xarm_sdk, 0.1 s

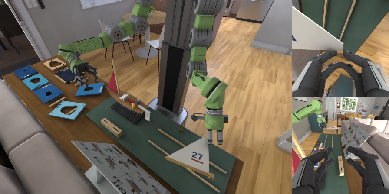R 604 -138 1015, 13 94 -31, 99 -10 12, 36, tips 18 -26 147, 18 26 147, -18 26 146, -18 -26 147. L 452 496 884, 10 36 -93, -93 -29 -21, 4, tips 19 9 145, 18 -11 145, -18 -5 145, -18 4 145. Base. Camera 878 447 1452, -56 -45 -70, -62 79 -1
right.set_servo_cartesian([604.5, -137.5, 1015.2, 159.1, -70.8, 104.0])
right.set_gripper_position(241)
right.move_thumb(18.5, -26.0, 146.6)
right.move_index(18.4, 25.8, 147.0)
right.move_middle(-18.4, 26.2, 146.4)
right.move_ring(-18.4, -25.7, 146.5)
left.set_servo_cartesian([451.7, 495.8, 884.4, -167.2, 17.6, -68.6])
left.set_gripper_position(25)
left.move_thumb(18.6, 9.0, 144.9)
left.move_index(18.4, -10.8, 145.4)
left.move_middle(-18.4, -4.6, 144.7)
left.move_ring(-18.4, 4.5, 144.8)
base.move(0.0, 0.0, 0.0)

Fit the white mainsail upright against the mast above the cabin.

right.set_servo_cartesian([614.2, -132.7, 1042.0, 138.7, -75.9, 120.5])
right.set_gripper_position(240)
right.move_thumb(18.5, -26.1, 146.6)
right.move_index(18.4, 25.9, 147.0)
right.move_middle(-18.4, 26.2, 146.3)
right.move_ring(-18.4, -24.9, 146.5)
left.set_servo_cartesian([460.5, 453.4, 914.0, -160.8, 10.9, -64.0])
left.set_gripper_position(0)
left.move_thumb(18.6, -20.8, 125.2)
left.move_index(18.4, 32.2, 112.4)
left.move_middle(-18.4, 35.4, 111.8)
left.move_ring(-18.4, -35.5, 111.8)
